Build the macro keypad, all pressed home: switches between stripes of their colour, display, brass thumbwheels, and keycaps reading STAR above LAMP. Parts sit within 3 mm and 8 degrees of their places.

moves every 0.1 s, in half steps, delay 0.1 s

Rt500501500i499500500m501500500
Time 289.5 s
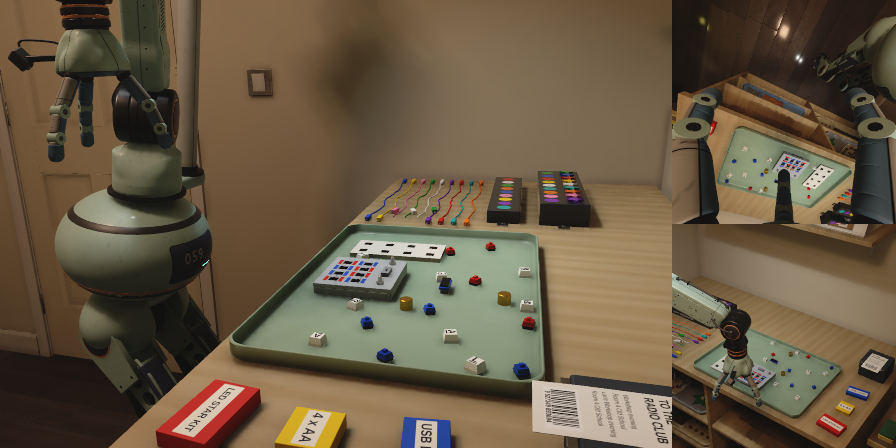C516 R419522447501600500539500592142t500418647i571541647m429541647e416431530

R500504500t500512500i490494500m510494500
R500510500
R500512500t500511499i491495499m509495499
R500514500t500507499i491495499m509495499
R500510500t500506500i490495500m510495500
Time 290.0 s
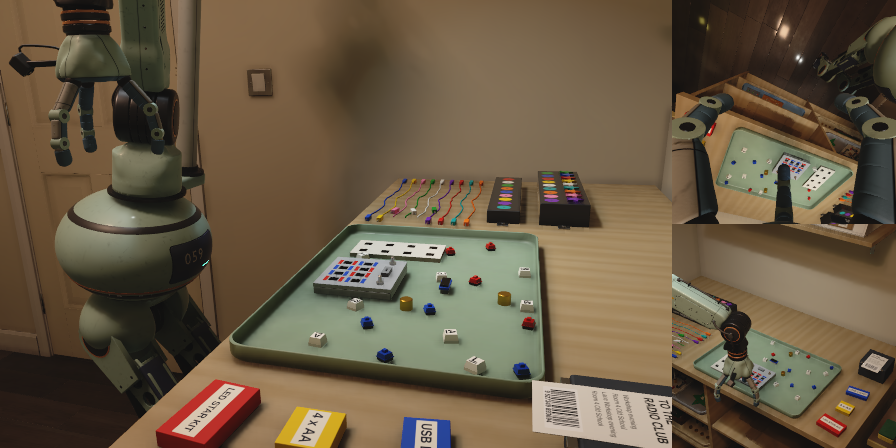C516 R419524447501600500539500592122t500431647i560534647m440534647e416432529

Rt500505500i490494500m510494500
Rt500506500i489494500m511494500
R500500500t500507500i490494500m510494500
Rt500508500i490494500m510494500
Rt500508500i490494500m510494500
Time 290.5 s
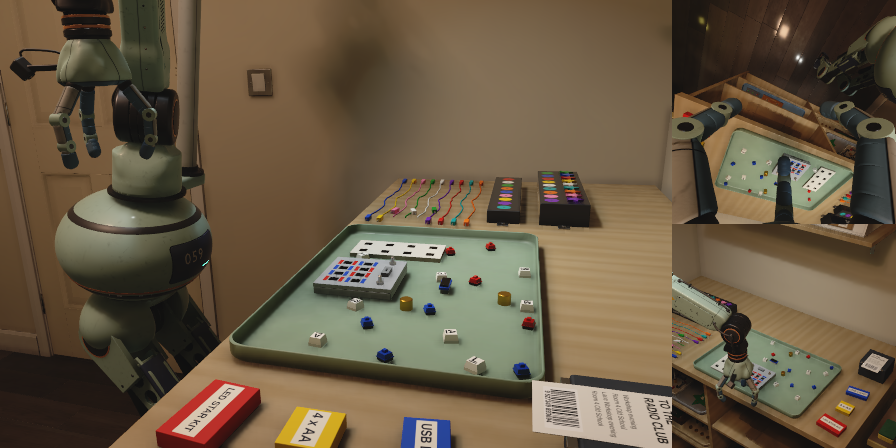C516 R419525447501600500539500592092t500441646i545526647m455526647e416432529

Rt500508500i490494500m510494500 B501499500
Rt500509500i490494500m510494500 B502495501
Rt500509500i490494500m510494500 B504491501
Rt500512500i490494500m510494500 B506486502
Rt500512500i489494500m511494500 B507481502
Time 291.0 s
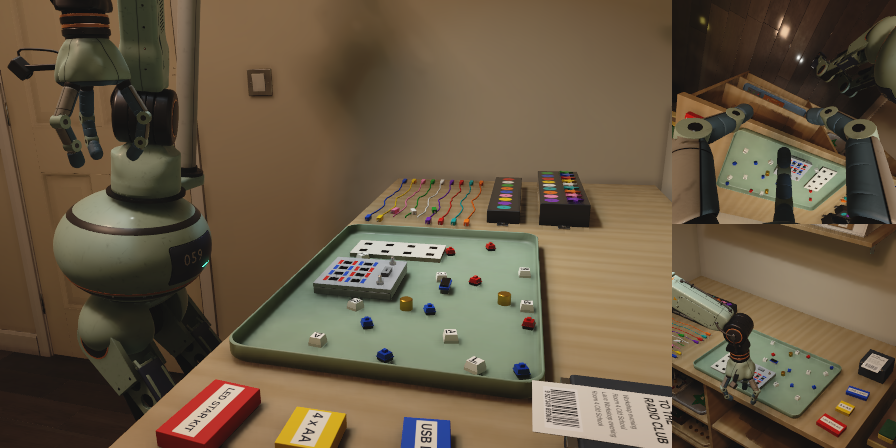C516 R419525445501600500538500592061t500454647i530518647m470518647e416432527

Rt500512500i490494500m510494500 B509477503
Rt500512500i495497500m505497500 B511475503
Rt500512500i496497500m504497500 B512471503
Rt500509500i499499500m501499500 B513469504
Rt500509496i485491493m515491493 B514466504
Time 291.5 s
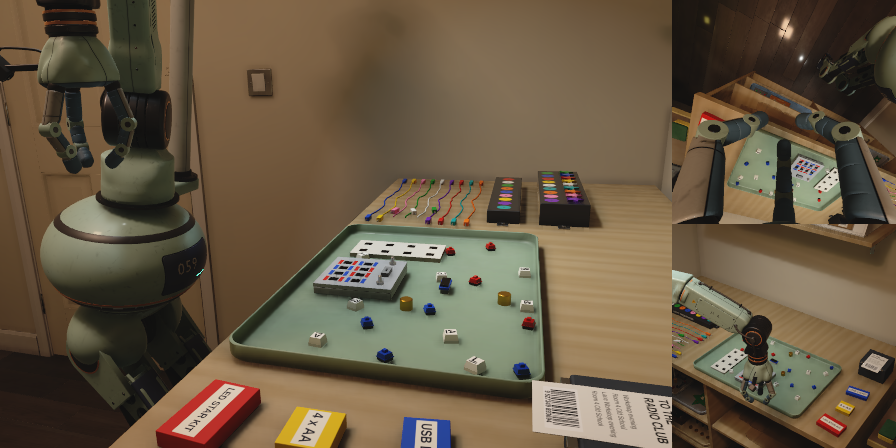C516 R421525430500600500537500593033t500473647i520511647m480511647e417432513

Rt500504500i499499500m501499500 B515465504
Rt500511496i486492493m514492493 B515464504
Rt500520491i478488485m522488485 B516463505
Rt500499501i505503502m495503502 B516463505
B515464504
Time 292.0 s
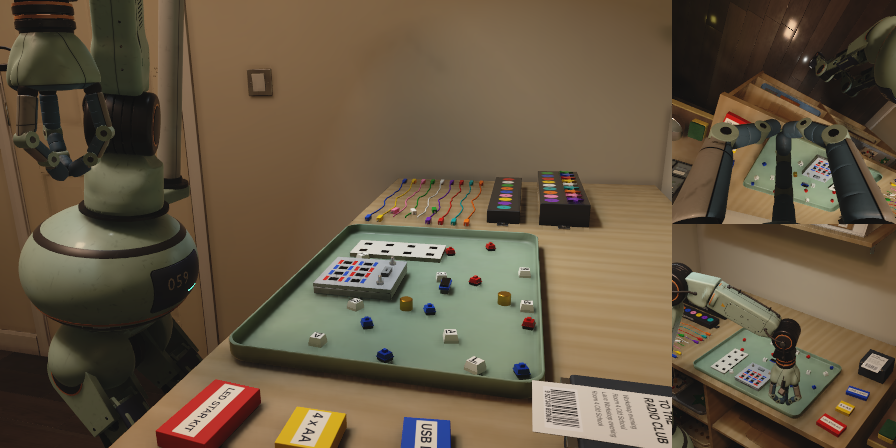C516 R423525408501600500536500593000t500490641i506502640m494502640e418432492

B514466504
Rt500495502 B514468504
B513469504
B512472503
B510476503
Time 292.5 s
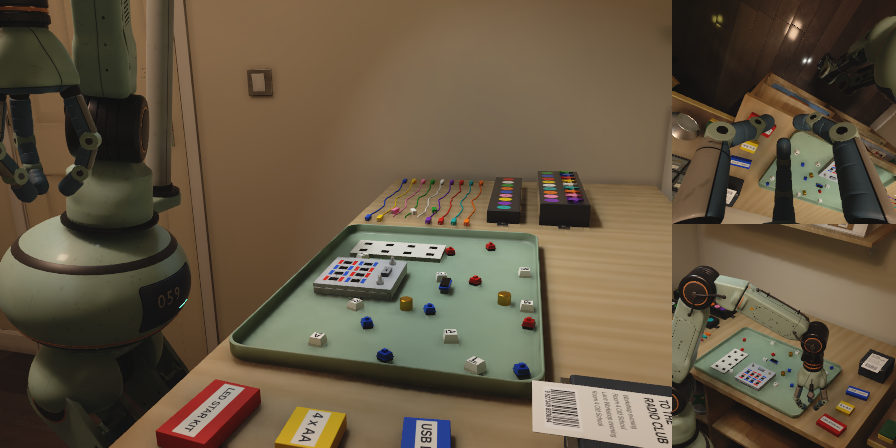C516 R426525389501600500534500594025t500479646i518510646m482510646e419432472

B508479503
B507483502
B505488501
B503492501
hold
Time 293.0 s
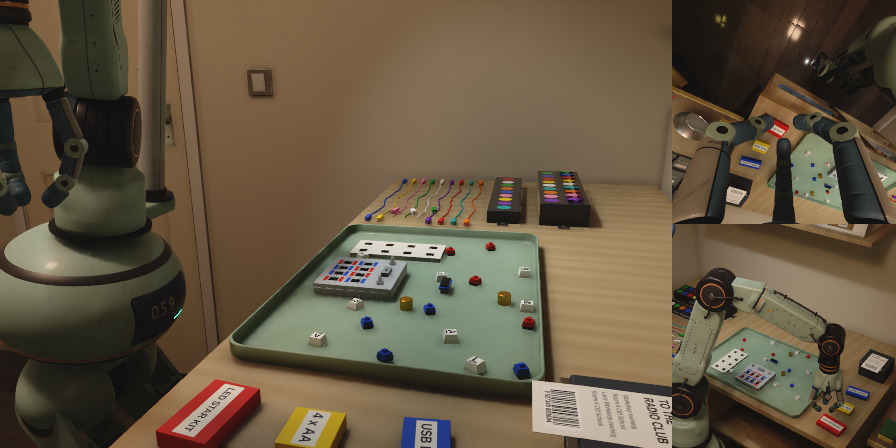C516 R427525378501600500534500594026t500478646i518510646m482510646e420432460

hold
hold
hold
hold
R511504506500506500500
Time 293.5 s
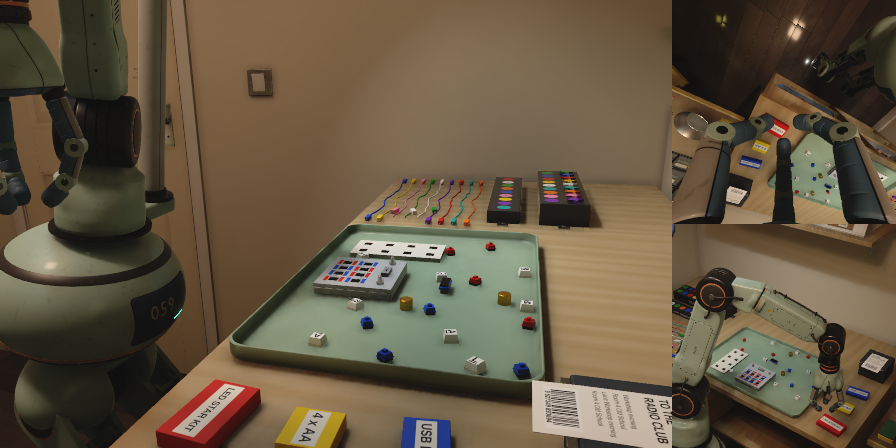C516 R427525378501600500533500594026t500478646i518510646m482510646e420432459

R526510516500514500500
R550524528500528500500
R571540540500540500500
R589554549500548500500
R598562557500556500500
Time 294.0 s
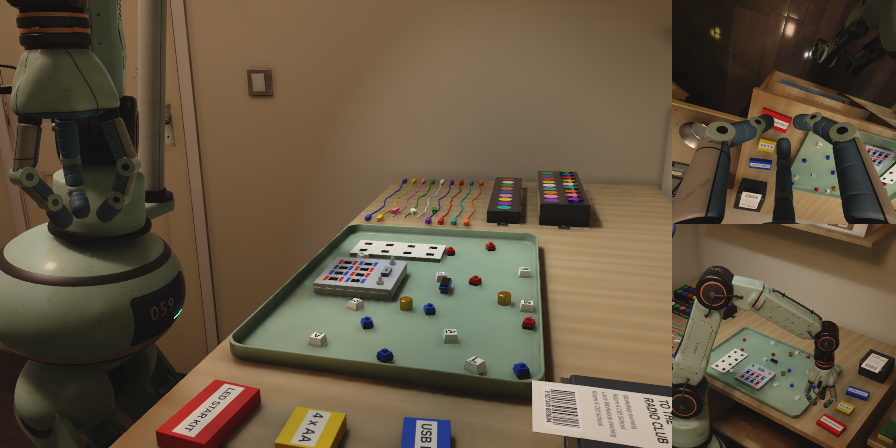C516 R440532385500600500556500583026t500478646i518510646m482510646e422431461

R602566558500558500500
R604568559501558498500
R604568559500558497500
R604568559500558497500
R604568559500560497500
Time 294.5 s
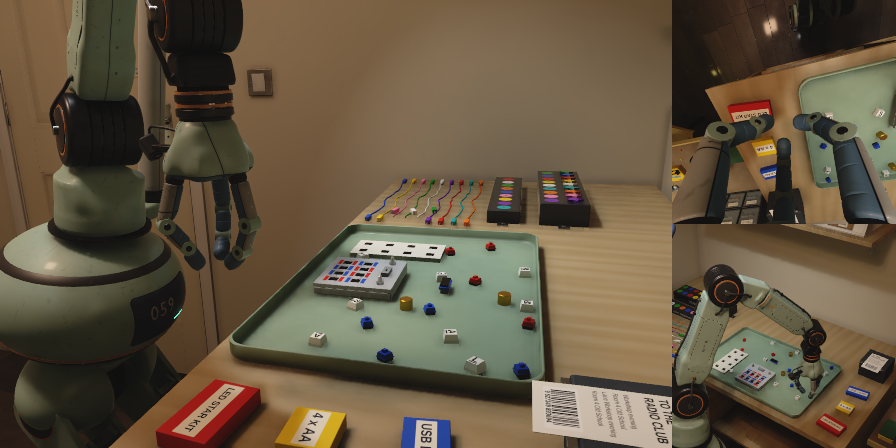C516 R468550401499600500591501542026t500478646i518510646m482510646e430434460

R604568559501560498500
R604568559501558498500
R602568558500558497500
R593562553500554497500
R581552546500546497500
